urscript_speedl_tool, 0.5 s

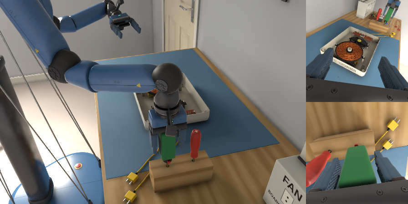R 25 532 542, 1 100 0, -97 1 -24, 70. L -128 435 1223, 54 35 -77, -82 0 -57, 94. Base. Camera 690, -2 57 82, 100 3 0

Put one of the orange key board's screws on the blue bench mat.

speedl(in_tool([-0.001, 0.000, -0.103, 0.00, 0.00, 0.00]), a=5) # right
rq_move(64) # right
speedl(in_tool([0.000, 0.000, 0.000, 0.00, 0.00, 0.00]), a=5) # left
rq_move(0) # left
set_base([0.000, 0.000, 0.000])
